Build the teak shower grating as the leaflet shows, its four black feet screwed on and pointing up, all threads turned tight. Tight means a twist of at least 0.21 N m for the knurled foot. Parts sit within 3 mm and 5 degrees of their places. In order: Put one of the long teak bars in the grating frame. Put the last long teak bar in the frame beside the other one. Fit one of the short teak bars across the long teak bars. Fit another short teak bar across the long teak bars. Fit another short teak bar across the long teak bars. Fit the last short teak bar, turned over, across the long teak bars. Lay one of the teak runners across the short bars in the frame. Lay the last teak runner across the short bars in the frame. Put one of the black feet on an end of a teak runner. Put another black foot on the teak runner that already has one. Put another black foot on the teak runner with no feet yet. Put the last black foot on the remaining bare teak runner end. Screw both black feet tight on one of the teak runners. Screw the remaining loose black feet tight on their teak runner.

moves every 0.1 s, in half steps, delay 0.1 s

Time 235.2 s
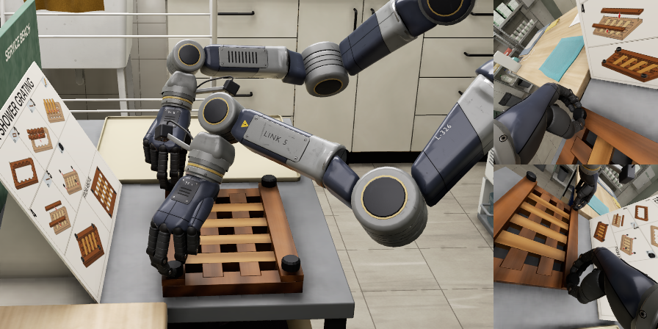C524 R468654579500600500477500403021t516530624i524565625m506567625r490540562l479540556e541613633 L476654504500600500552500585020t516470624i524434625m505434624r490460562l479460556e553615481

Rr500500497l500500498 Lr500500497l500500498
Ll500500498
Rr500500497l500500498 Lr500499497l500499498
hold
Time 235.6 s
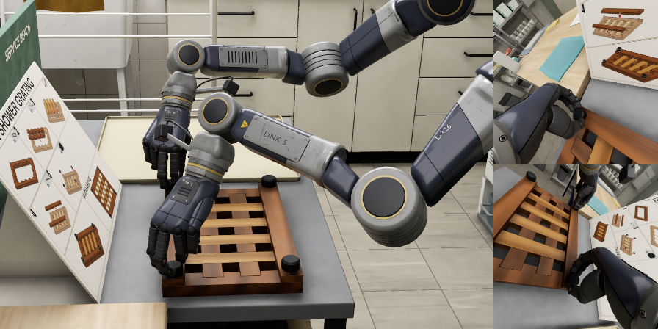C524 R468653579500600500477500403021t516530624i524565625m506567625r491540559l479540553e541613633 L476653504500600500552500585021t516470624i523434625m505434624r490459558l479460553e553615481

Rr499501498l500501498
Lt502464483r499499499l500499499
hold
Rr500501499
Lr500499499l500500499
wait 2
L504496498500514500500
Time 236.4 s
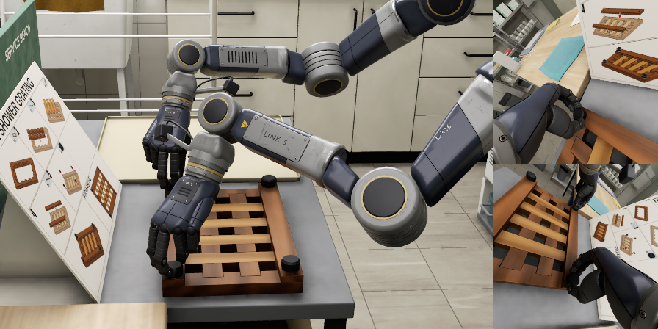C524 R468653579500600500477500403021t516530624i524565625m506567625r490542556l478541551e541613633 L476653504500600500552500585021t516470624i523434625m505434624r490457556l478459551e553615481

L504496498500530500500
L504498498500536500500
L502498499500536500500e516502471
L503496501500538500500t501464483m500517493
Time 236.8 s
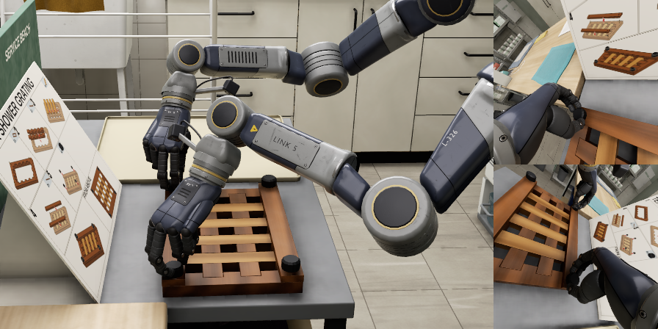C524 R468653579500600500477500403021t516530624i524565625m507567625r490542556l478541551e542613633 L476653504500600500571500571021t517470624i523434625m505434624r490457556l478459551e557617476

L503496501500536500500
L502498499500524500500
hold
Lt499464483
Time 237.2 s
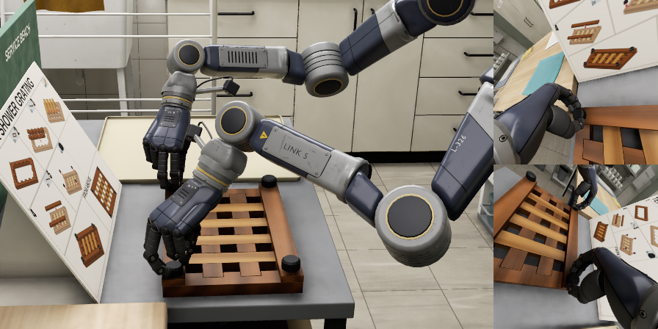C524 R468653579500600500477500403021t516530624i524565625m507567625r490542556l478541551e541613633 L476653504500600500582500557020t517470624i523434625m505434624r490457556l478459551e560618472

hold
L504498498500502500500
L504498498500516500500
Rt501527490i497486496m499484494r500501499 L504498498500532500500
Rt502530487i497484495m499482492 L502498499500540500500t498464483
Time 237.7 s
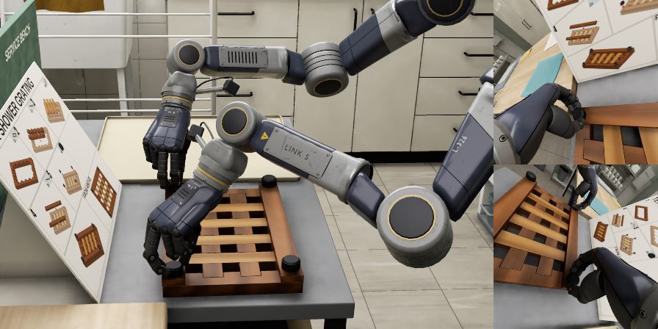C524 R468653579500600500477500403021t516530624i524565625m507567625r490542556l478541551e541613633 L476653504500600499586500550020t517470624i523434625m505434625r490457556l478459551e562618470

Rt503534485i497482494m499481491 L502498499500540500500e519496473
Rt503533485 L502498499501528502500
Rt501526490i498487496m499485494l500501499
Rt501525490i498488496m499486494
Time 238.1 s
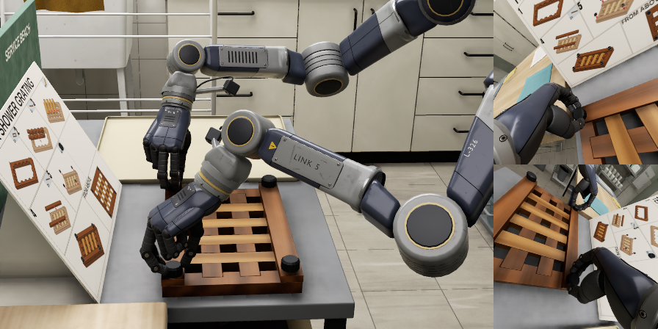C524 R468653579500600500477500403021t516530624i523564625m506566625r490543556l478541551e541613633 L476653503499600500596501529020t516470624i523434625m505435624r490457556l478459551e565618466

Lt498465483
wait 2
L503498503
hold
Lt497465483
hold
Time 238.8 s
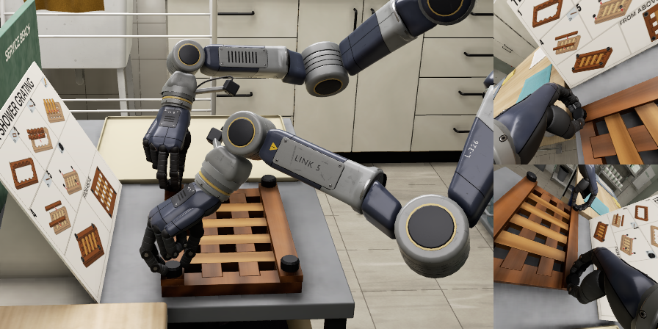C524 R468653579500600500477500403021t515529624i523565625m505566625r490543555l478542550e541613633 L476653504499600500596501530020t516469624i523434625m505435624r490457556l478459551e565618466

hold
L503498501500516500500
L503498501500530500500
L504498500500534500500
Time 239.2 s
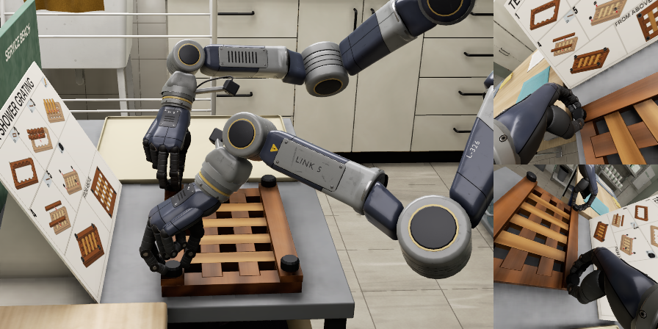C524 R468653579500600500477500403021t515529624i523564625m505566625r490543555l478542550e541613633 L476653504499600500598501519020t515469623i523434625m504435625r490457556l478459551e566618465

L504498500502532499500
L503498501502520499500
L503498501500508500500
Rt502528489i499487496m500485494
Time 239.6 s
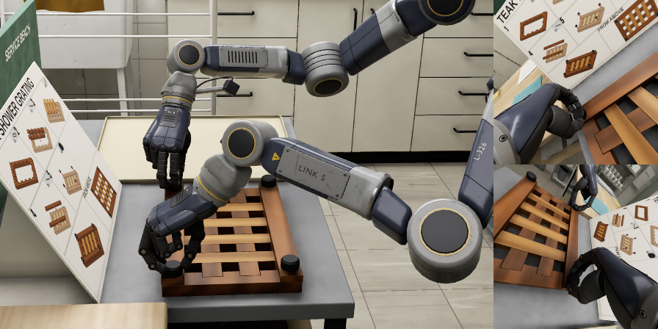C524 R468653579500600500477500403021t515529624i523564625m505566625r490543555l478542550e541613633 L476653504500600500600500505020t515469623i523433625m504435625r490457556l478459551e568618463

Rt501527490i499488496m500486494 Lt497466484i498521493m501517492
Rt501526490 L503498501500504500500
Rt501528489i498488496 L503498501500518500500
Rt502531487i498486495m500484493 L503498501500530500500
Rt503535484i497484494m500482492 L503498501500524500500
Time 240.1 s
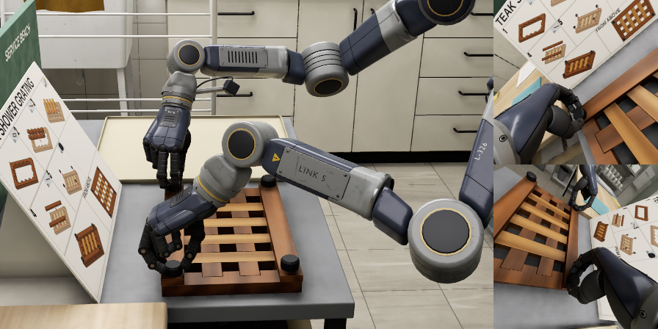C524 R468653579500600500477500403021t515529624i524564625m505566625r490543555l478542550e541613633 L476653504499600500600501497020t515469623i524433625m504435624r490457556l478459551e569617462

Rt504536483m500481491
hold
Rt504536483
L503498503502498499500t498474489i498516495m501513494
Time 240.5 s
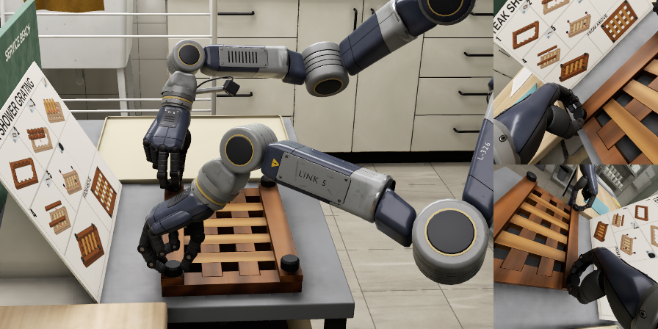C524 R468654579500600500477500403020t515529624i523563624m506566625r490543555l478542550e541613633 L476653504499600500600501490020t515469623i524433625m504435624r490457556l478459551e569617461

L503498503502476499500t498491498i499505499m501505499e489498509
L503498503500456500500t500501500i500499500m500499500
L503498503500468500500t500502500i500498500m500498500
L503498501500488500500t501502500i500496500m500497500
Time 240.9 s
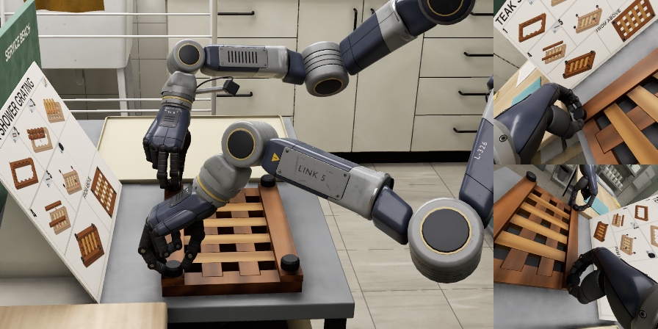C524 R468654579500600500477500403020t514530624i523563624m506566625r490543555l478542550e541613633 L476653504500600500599500510023t514471624i524432625m504433625r490457556l478459551e567618464

Rt503529488i498488496m500484493 L500498500t501503500i500496500m500497500
Rt502525491i499490497m500486495 L497498499500494500500t501507500i500496500m501495500r500500503l501501504
L497498499500476500500t501505500i500499500m501497500r500501504l500501503
L502498499500456500500m501499500r500502507l501502506
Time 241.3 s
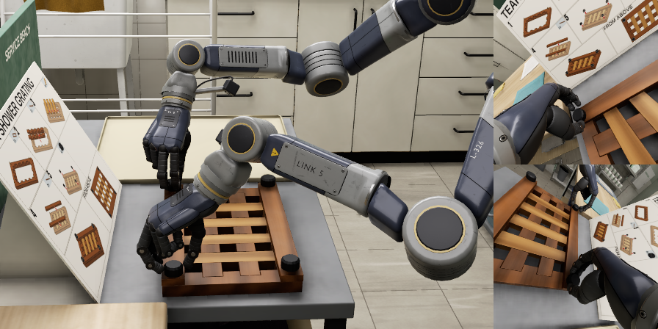C524 R467653579500600500477500403021t514529624i524563625m506566625r490543555l478542550e541613633 L475653504500600500599500516033t515476624i524428625m505428625r490458558l478459553e566618465

L503500501500448500500i499501500m501501500r500501504l500500503
L503500501498450501500r500499503l500500503e469494530
L503498501498468501500r500500502l500500502
L502498499500488500500r500500502
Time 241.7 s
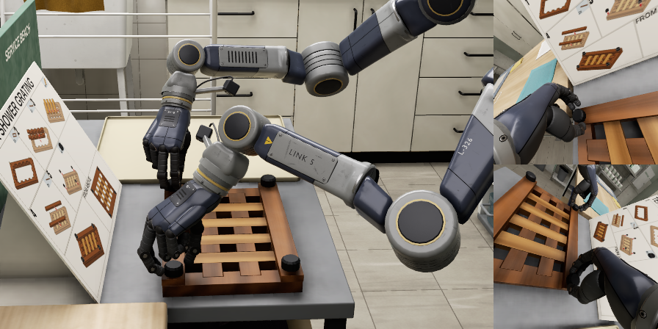C524 R468653579500600500477500403021t514529624i524563625m506567625r490543555l478542550e541613633 L475653504500600500587500550034t515478624i523428625m506428625r490458563l478460557e561617471

hold
Lt500497500i500503500m500504500r500501502l501501501
Lt500489500i500511500m500512500
Li500511500m500512500
